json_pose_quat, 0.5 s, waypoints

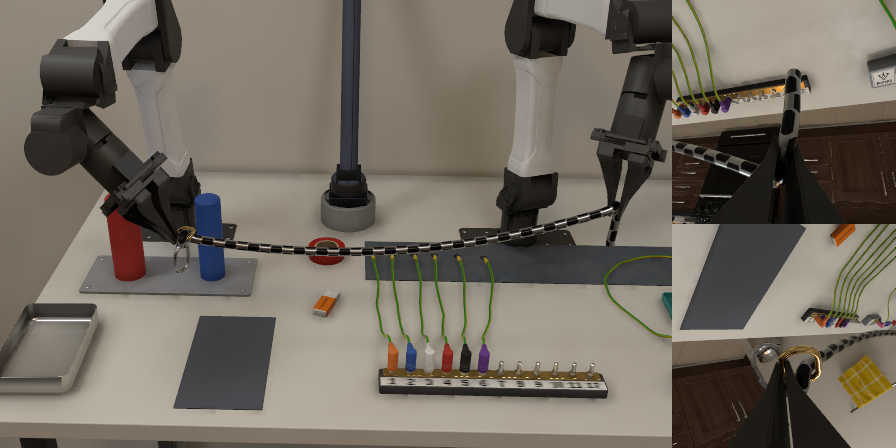R 384 -234 176, 18 69 -70, -70 59 41, 4. L 337 363 204, 43 -24 -87, 48 88 -1, 10. Camera 1322 -1 710, -88 -1 -48, -2 100 1
{"right": {"position": [0.384, -0.234, 0.176], "rotation": [0.223, -0.321, 0.864, 0.318], "gripper": 0.004}, "left": {"position": [0.337, 0.363, 0.204], "rotation": [0.245, 0.240, 0.937, -0.067], "gripper": 0.010}}

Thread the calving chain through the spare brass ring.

{"right": {"rotation": [0.222, -0.321, 0.864, 0.319], "gripper": 0.000}, "left": {"position": [0.334, 0.389, 0.204], "rotation": [0.241, 0.239, 0.938, -0.066], "gripper": 0.000}}
